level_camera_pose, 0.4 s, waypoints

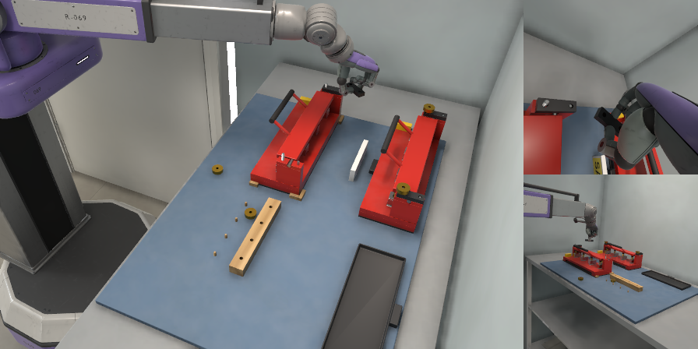R 231 681 992, 7 99 -13, 89 0 46, 0, tips 18 34 104, 18 63 104, 7 32 72, -8 28 66, -17 30 57. Base. Camera 820, 0 69 72, 100 0 0
R558670498507599487589500546000t500500500i500500500m500500500r500500500l500500500 B500500500

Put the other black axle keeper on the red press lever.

R549670487499599485600500495000t501505497i500495498m500501498r500501496l500501500
